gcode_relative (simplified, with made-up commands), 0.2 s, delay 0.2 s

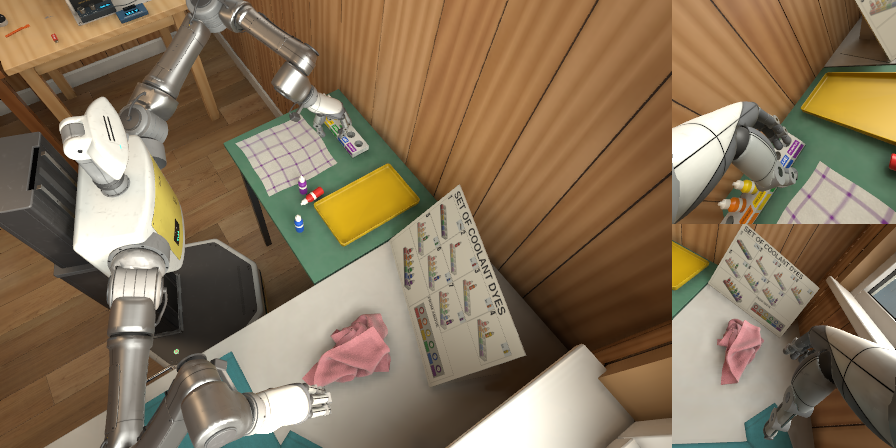R 377 -560 233, 0 0 -100, 100 0 0, 104, tips 9 -10 133, 25 112 135, 7 113 135, -11 113 131. L 619 186 125, 1 0 -100, -99 11 -1, 38, tips 14 -24 134, 26 -78 136, 7 -78 135, -11 -44 71. Base. Camera 444 -666 1154, 10 46 -88, 98 -22 0

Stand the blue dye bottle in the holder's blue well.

T2 G91 G1 X-26.2 Y-41.0 Z0.1 A0.2 B-0.2 C-2.0 S37.9
